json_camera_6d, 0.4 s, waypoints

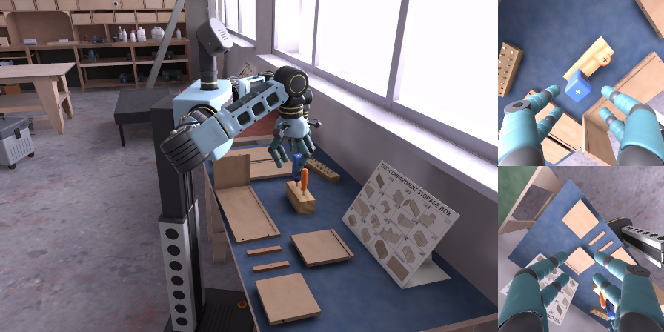R 115 -10 983, 6 89 45, -87 -17 45, 36, tips 19 -26 131, 19 26 131, -19 26 131, -19 -26 131. L 221 -87 1600, 1 90 43, -54 37 -75, 56, tips 18 36 131, 19 -36 131, -19 -36 131, -19 36 131. Base. Camera 1735, -1 -90 -43
{"right": {"position": [0.115, -0.010, 0.983], "rotation": [-0.482, 0.424, -0.767, -0.874, -0.171, 0.455], "gripper": 0.036, "thumb": [0.019, -0.026, 0.131], "index": [0.019, 0.026, 0.131], "middle": [-0.019, 0.026, 0.131], "ring": [-0.019, -0.026, 0.131]}, "left": {"position": [0.221, -0.087, 1.600], "rotation": [0.839, 0.229, -0.493, -0.543, 0.369, -0.754], "gripper": 0.056, "thumb": [0.018, 0.036, 0.131], "index": [0.019, -0.036, 0.131], "middle": [-0.019, -0.036, 0.131], "ring": [-0.019, 0.036, 0.131]}, "base": [0.000, 0.000, 0.000]}

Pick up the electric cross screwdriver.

{"right": {"position": [0.115, -0.010, 0.983], "rotation": [-0.482, 0.423, -0.767, -0.874, -0.171, 0.455], "gripper": 0.036, "thumb": [0.019, -0.026, 0.131], "index": [0.019, 0.026, 0.131], "middle": [-0.019, 0.026, 0.131], "ring": [-0.019, -0.026, 0.131]}, "left": {"position": [0.222, -0.074, 1.615], "rotation": [0.844, 0.231, -0.484, -0.536, 0.365, -0.761], "gripper": 0.056, "thumb": [0.018, 0.036, 0.131], "index": [0.019, -0.037, 0.131], "middle": [-0.019, -0.035, 0.131], "ring": [-0.019, 0.036, 0.131]}, "base": [0.000, 0.000, 0.000]}
